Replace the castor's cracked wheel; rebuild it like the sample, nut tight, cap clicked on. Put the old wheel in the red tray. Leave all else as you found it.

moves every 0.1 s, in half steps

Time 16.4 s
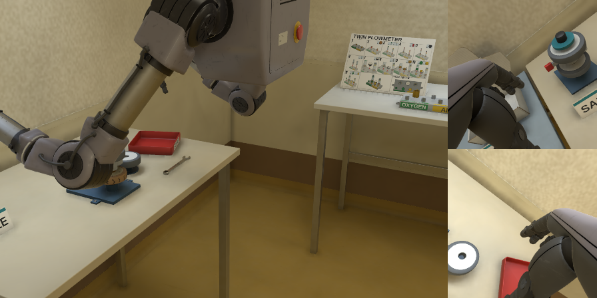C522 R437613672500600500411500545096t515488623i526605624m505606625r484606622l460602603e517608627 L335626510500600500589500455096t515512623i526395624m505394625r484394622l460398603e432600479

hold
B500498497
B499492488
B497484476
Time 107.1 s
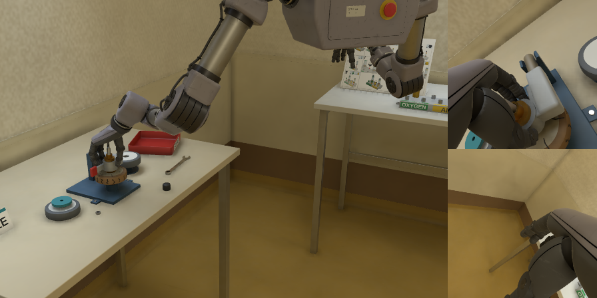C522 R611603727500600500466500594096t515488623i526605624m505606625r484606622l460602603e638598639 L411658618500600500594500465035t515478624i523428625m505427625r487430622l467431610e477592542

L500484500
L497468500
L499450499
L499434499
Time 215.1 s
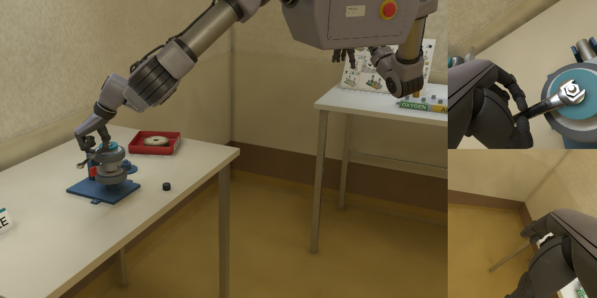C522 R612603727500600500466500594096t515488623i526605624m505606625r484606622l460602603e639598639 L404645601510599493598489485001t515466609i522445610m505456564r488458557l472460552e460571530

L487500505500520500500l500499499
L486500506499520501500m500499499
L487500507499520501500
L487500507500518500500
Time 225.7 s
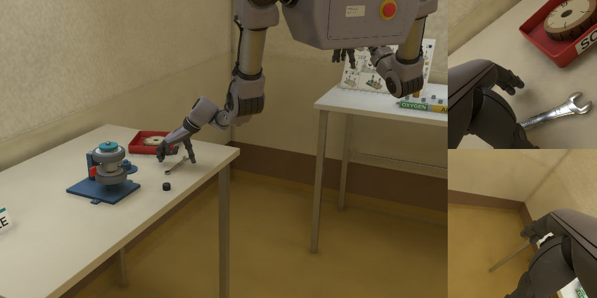C522 R612603727500600500466500594096t515488623i526605624m505606625r484606622l460602603e639598639 L458678671500600500598500480096t515511623i526395624m505395625r489460566l473462560e515601597

L498496482t500489501i499511501m500511500
L497494472t500489500i499511500m500511500
L496494463t500489500i499510500m500511500
L495492456t500489500i499510500m500511500
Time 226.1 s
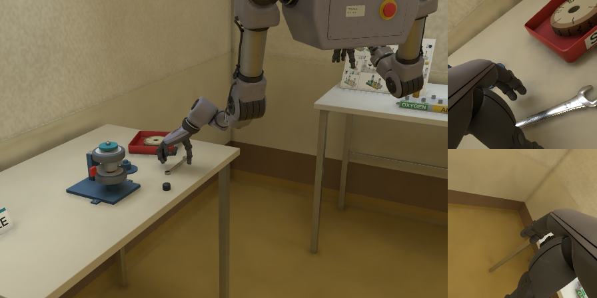C522 R612603727500600500466500594096t515488623i526605624m505606625r484606622l460602603e639598639 L457677666500600500598500480073t515497624i524409625m505408625r489460566l473462560e516603592

L493490449t500489500i499511500m500511500
L493488444t500489500i499511500m500511500
L492488437t500489500i499511500m500511500
L493488432t500497500i500501500m500502500l500500499
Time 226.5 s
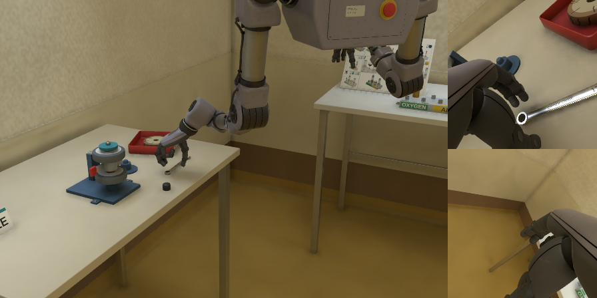C522 R612603727500600500466500594096t515488623i526605624m505606625r484606622l460602603e639598639 L456675655500600500598500480046t515484624i523423626m505422625r489460566l473462560e517606580

L491488431t500502500i500501500m500501500l500501500
L492488434t500501500i500502500m500502500
L493490435i500501500m500501500
L493490435t500494500i500502500m500502500l500500499
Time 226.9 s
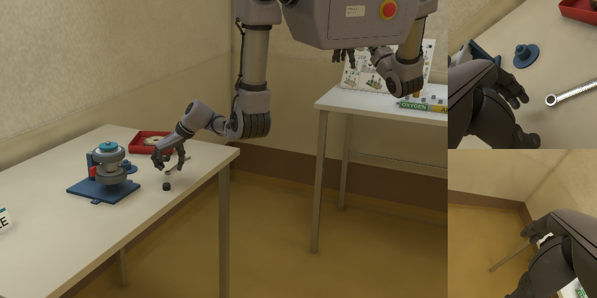C522 R612603727500600500466500594096t515488623i526605624m505606625r484606622l460602603e639598639 L454672641500600500598500480044t515484624i523425626m505425625r489460566l473463560e517607565

L493492438t500499500i500501500l500499500
L493492446500502500500t500497500i500502500m500502500
L495494453t500496499i500503499m500503499
L496498460t500499500i500501500m500501500
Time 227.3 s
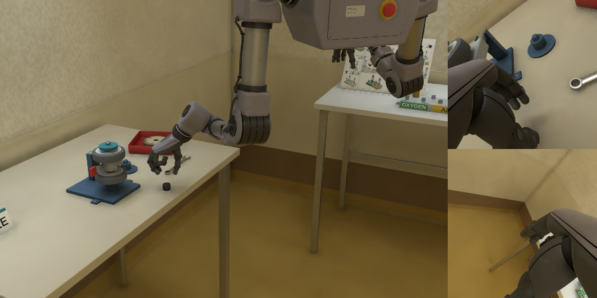C522 R612603727500600500466500594096t515488623i526605624m505606625r484606622l460602603e639598639 L453671629500600500598500479038t515480624i523427625m505426625r489460566l473462560e516606553

L497500469
L497504477t500501500
L495506485
L498504493
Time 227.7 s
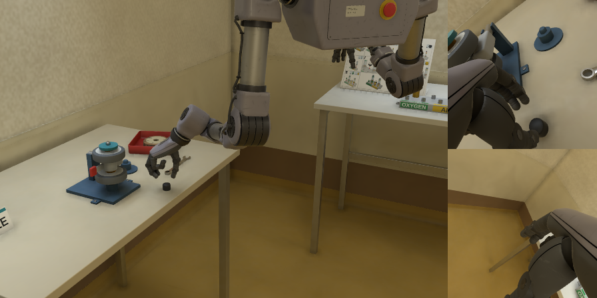C522 R612603727500600500466500594096t515488623i526605624m505606625r484606622l460602603e639598639 L452671624500600500598500479038t515480624i523427626m505426625r489460566l473462560e515605548

hold
hold
hold
L506516500
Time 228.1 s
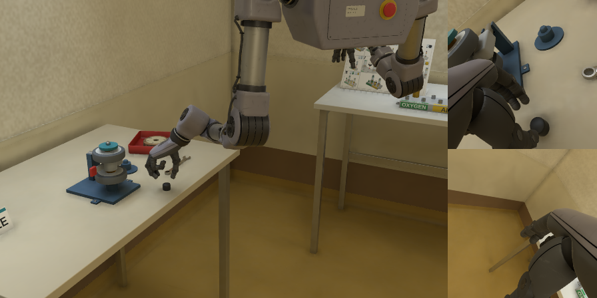C522 R612603727500600500466500594096t515488623i526605624m505606625r484606622l460602603e639598639 L452671623500600500598500479038t515480624i523427626m505426625r489460566l473462560e515605548

L508530500
L507534501
L503530500
L500524500
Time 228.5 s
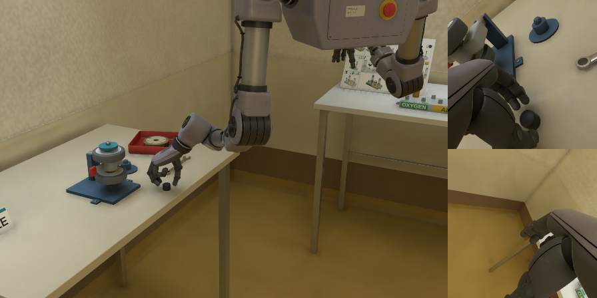C522 R612603727500600500466500594096t515488623i526605624m505606625r484606622l460602603e639598639 L453678623500600500598500479038t515480624i523427626m505426625r489460566l473462560e516605550

L500520500
L500512500
hold
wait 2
Lt500497500i500504500m500503500
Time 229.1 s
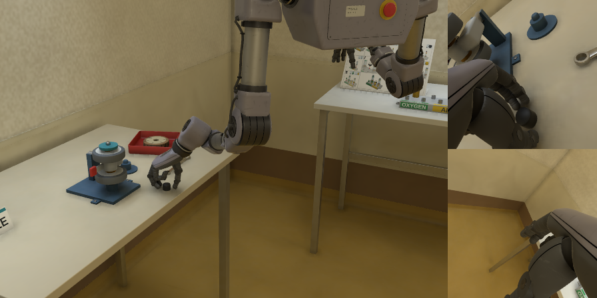C522 R612603727500600500466500594096t515488623i526605624m505606625r484606622l460602603e639598639 L453680623500600500598500479038t515480624i523427626m505426625r489460566l473462560e516606551

Lt500496500i499506500m500505500
Lt500496500m500505500
Lt500496500i499506500m500505500
Li499506500m500505500
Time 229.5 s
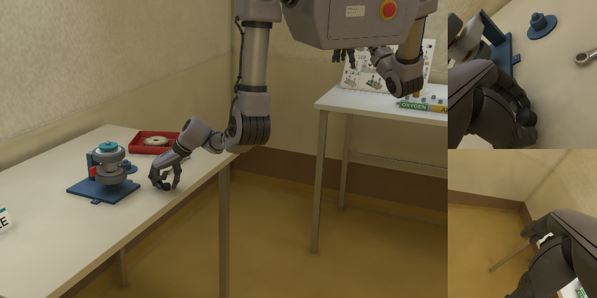C522 R612603727500600500466500594096t515488623i526605624m505606625r484606622l460602603e639598639 L453680623500600500598500479028t515476624i522433626m505432625r489460566l473462560e516606551

Lt500497500i499506500m500505500
Lt500497500i499506500m500505500
Lt500496500i499506499m500505500
Lt500501500i500501499m500505500
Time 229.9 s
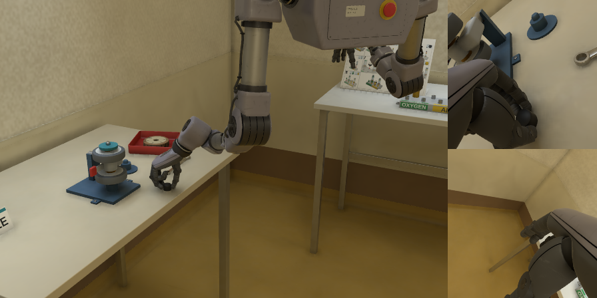C522 R612603727500600500466500594096t515488623i526605624m505606625r484606622l460602603e639598639 L453680623500600500598500479021t515474624i522439626m505438625r489460566l473462560e516606551

Lt500498500i500503499m500501500
Lt501491498i500505498m500502498r500500499l500500499
Lt502484496i499508498m500504497r500500497l500500497
Lt502486496
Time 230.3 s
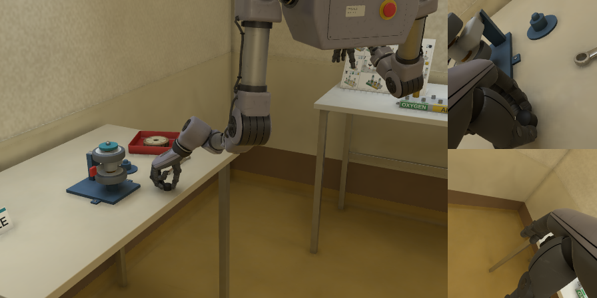C522 R612603727500600500466500594096t515488623i526605624m505606625r484606622l460602603e639598639 L453680623500600500598500479019t515473624i522440625m505439625r489460565l473462558e516606551

Lm500505498r500500497
Li499509497r500500497l500500498
Lt501488497l500500498
Lr500500497l500500498
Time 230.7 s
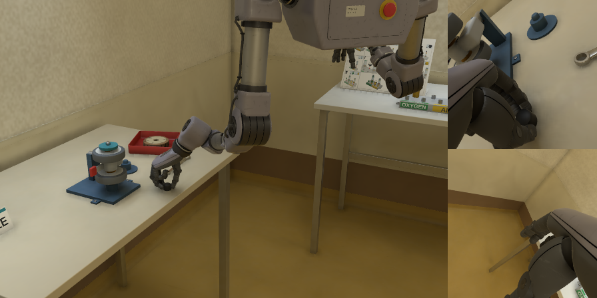C522 R612603727500600500466500594096t515488623i526605624m505606625r484606622l460602603e639598639 L453680623500600500598500479018t515473624i522440626m505439625r489460561l473462556e516606551

L500492500t501487497r500499497l500500498
L500476500l500499498
L497450500t501486497m500506498r500499498l500499498
L490426499r500499498l500499498
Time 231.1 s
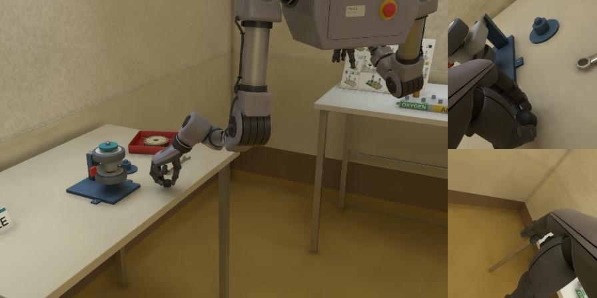C522 R612603727500600500466500594096t515488623i526605624m505606625r484606622l460602603e639598639 L453675623500600500598500479018t514473624i522440625m505439625r488459558l473461553e516605549

L476406496l500499498
L457390495t502484495i499510497m500507497r500499499
L438388493t502482495r500499499l500499499
L419394492
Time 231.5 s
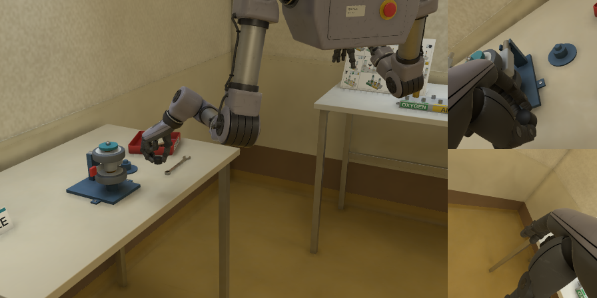C522 R612603727500600500466500594096t515488623i526605624m505606625r484606622l460602603e639598639 L445654622500600500598500479018t514472624i522440626m505439625r488458556l472460551e505603543

L405410489
L391420487
L389440485
L395458488
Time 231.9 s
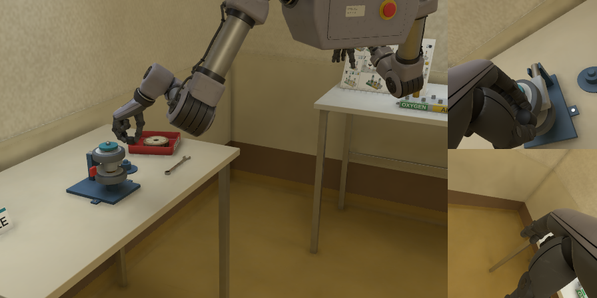C522 R611603727500600500466500594096t515488623i526605624m505606625r484606622l460602603e639598639 L424638620500600500598500479018t514472624i522440626m505439625r488457556l472460551e478590537

L413478489
L440494493
L466502495
hold
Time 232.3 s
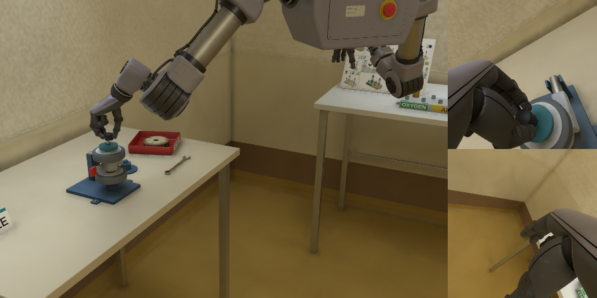C522 R611603727500600500466500594096t515488623i526605624m505606625r484606622l460602603e639598639 L411635618501600500598499479018t514472624i522440626m505439625r488457556l472460551e466581537

L497502500
hold
hold
L500504500504500504500t504473491i499516494m500512495r500500501
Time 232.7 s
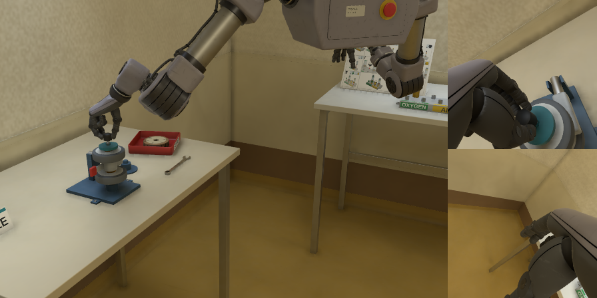C522 R612603727500600500466500594096t515488623i526605624m505606625r484606622l460602603e639598639 L410635618500600500598500479018t514472624i522440626m505439625r488457556l472460551e466581537

L500508500506500506500t506463484i498521491m500517492
L500510500504500504500t506463483m500517491
L499506501504500501500t506462483i498523491m500518491
L499506501i498523490r500500499
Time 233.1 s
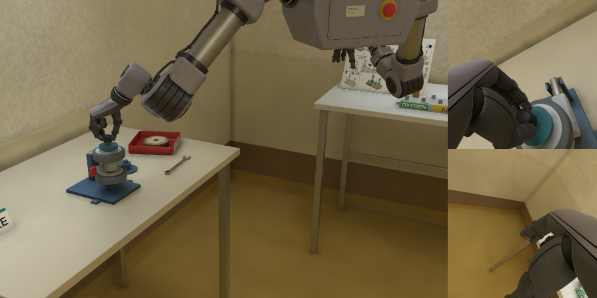C522 R612603727500600500466500594096t515488623i526605624m505606625r484606622l460602603e639598639 L410637619498600503598503479016t515471624i522440626m505439625r488457556l472460551e468582536

L500510500
L500512500
L500512500
hold
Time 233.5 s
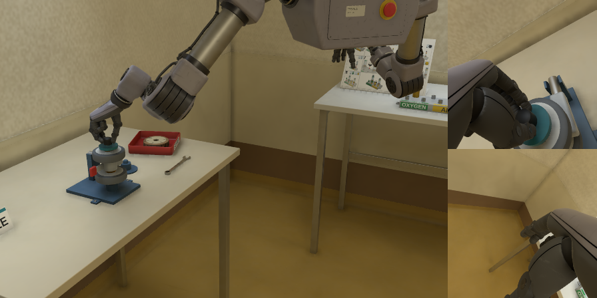C522 R612603727500600500466500594096t515488623i526605624m505606625r484606622l460602603e639598639 L410639619498600504598503479016t514471624i522441626m505440625r488457556l472460551e469584536

hold
hold
L501506499
L503512500
L504518498
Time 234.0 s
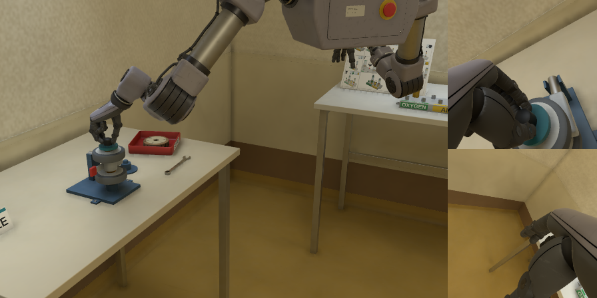C522 R611603727500600500466500594096t515488623i526605624m505606625r484606622l460602603e639598639 L410639619498600504598503479016t514472624i521441626m505440625r488457555l472460551e470584536

L507522498
L508526497500498500500
L508528497
L508528497
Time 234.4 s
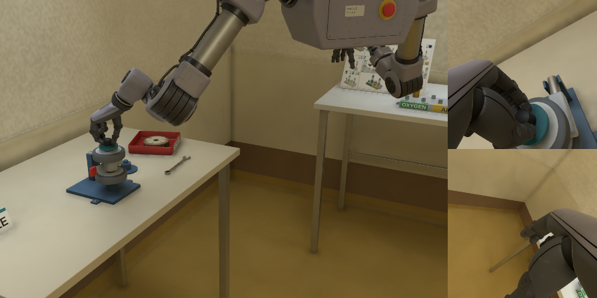C522 R611604727500600500466500594096t515488623i526605624m505606625r484606622l460602603e639598639 L410640619496600504598504480016t514472624i521441626m505440624r488457555l472460551e471586537

hold
L510528496
hold
L510526496
L506520497
L504512498
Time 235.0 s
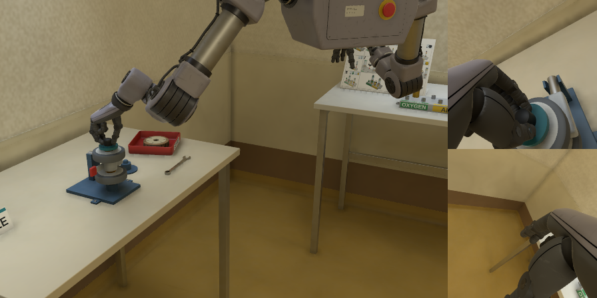C522 R611604727500600500466500594096t515488623i526605624m505606625r484606622l460602603e639599639 L410640619496600504598504480016t514472624i521441626m505440624r488457555l472460551e471586537

L501504499
L500498500
L500496500
L500496500
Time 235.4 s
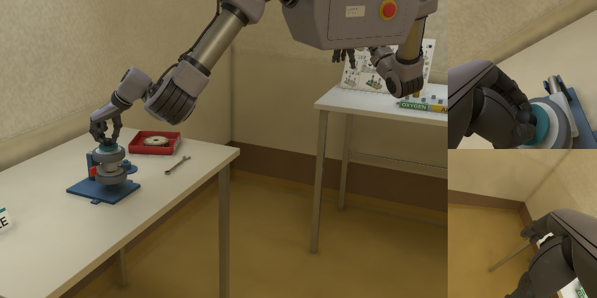C522 R612603727500600500466500594096t515488623i526605624m505606625r484606622l460602603e639599639 L410640619497600504598503480016t514472624i521441626m505440625r488457555l472460551e470585537

L500496503
hold
hold
L500498500t502479494i499511496m500510496
Lt500501500i500501500m500501500
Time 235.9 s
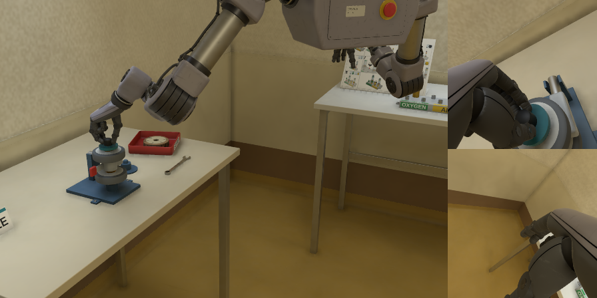C522 R612603727500600500466500594096t515488623i526605624m505606625r484606622l460602603e639598639 L410640619497600504598503480017t514472624i521441626m505440625r488457555l472460551e470585537

L500492500i500499500m500499500
L500484500
L500474500t500500499i500500499m500500499
L500466500i500500499m500500499
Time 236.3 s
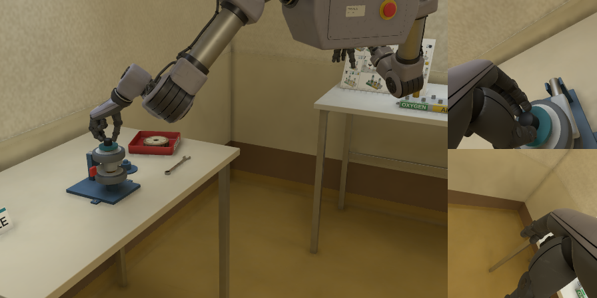C522 R612603727500600500466500594096t515488623i526605624m505606625r484606622l460602603e639598639 L410636619497600504598504480020t514474624i522439626m505438625r488457555l472460551e468582536

L507460498t500504500i500495500m500496500r500500501l500500501
L520452497t501506500i501490500m500492500r500501505l500501504
L547448495t501508500i501488500m500489500r500502507
L572446491t501509500i501488500m500488500r500503507l500501505
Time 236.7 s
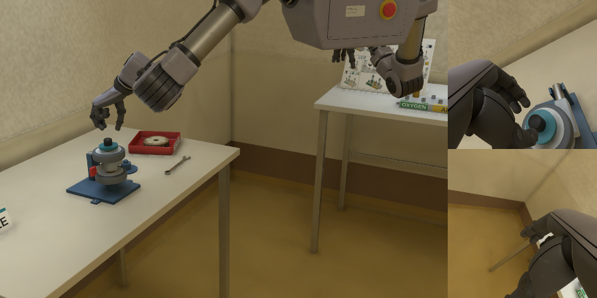C522 R611603727500600500466500594096t515488623i526605624m505606625r484606622l460602603e639598639 L414627618497600504598504480033t515479624i522431625m505431625r488459560l472461554e462575531

L592452488t500509500i501489500m500488500r500501505l500501504
L597460488t500510500i501489500m500489500r500500503l500501504
L583472491t500511500i501489500m500489500r500500502l500501503
L565482493t500511500i501489500m500489500
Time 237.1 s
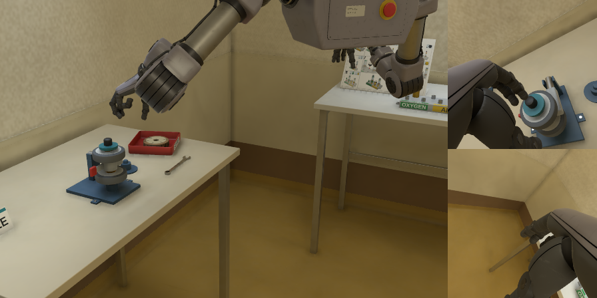C522 R612603727500600500466500594096t515488623i526605624m505606625r484606622l460602603e639598639 L433618616497600504598504480059t515491624i524417626m505416625r489460565l473462559e466575526

L535490495t500511500i501489500m500489500r500500501
Lt500511500i501489500m500489500
Lt500509500i501491500m500492500
Lt500504500m500495500
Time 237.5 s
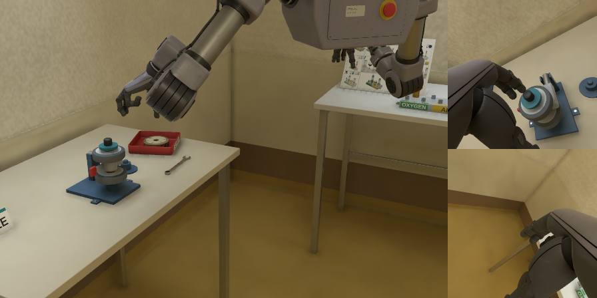C522 R611603727500600500466500594096t515488623i526605624m505606625r484606622l460602603e639598639 L437617615497600504598504480087t515505624i525402626m505403625r489460566l473462560e470579526

hold
hold
hold
hold
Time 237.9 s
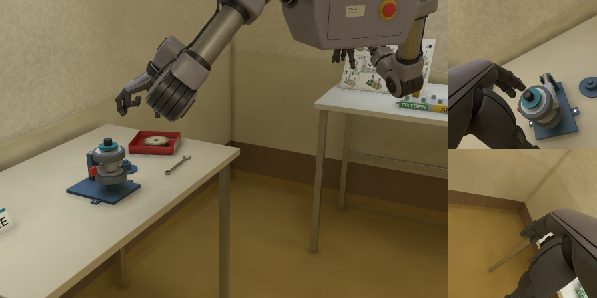C522 R612603727500600500466500594096t515488623i526605624m505606625r484606622l460602603e639598639 L437617615497600504598503480090t515505624i525400626m505401625r489460566l473462560e470579526

hold
hold
hold
hold
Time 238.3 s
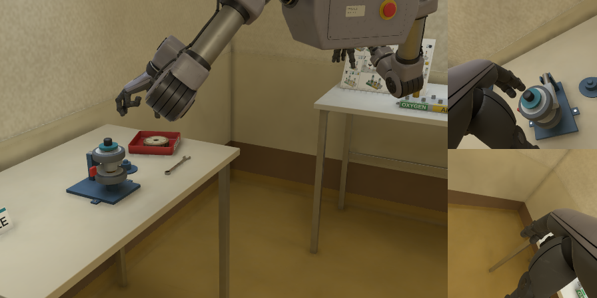C522 R612603727500600500466500594096t515488623i526605624m505606625r484606622l460602603e639598639 L437617615497600504598503480090t515505624i525400626m505401625r489460566l473462560e470579526

done
